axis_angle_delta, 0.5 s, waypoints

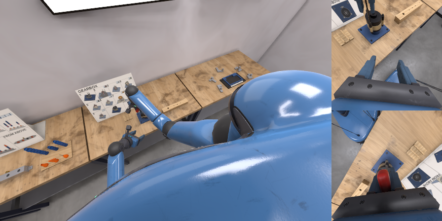R 557 -55 156, 0 0 -100, 67 74 0, 22. L 394 20 136, 39 -52 -76, -80 -60 0, 60. Base. Camera 90 -31 881, 45 -24 -86, -47 -88 0

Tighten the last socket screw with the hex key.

right position: 0.1 0.0 0.7; rotation: 0.00 0.01 1.00 4.5; gripper: 0.0
left position: 0.0 0.0 0.0
base: 0.0 0.0 0.0
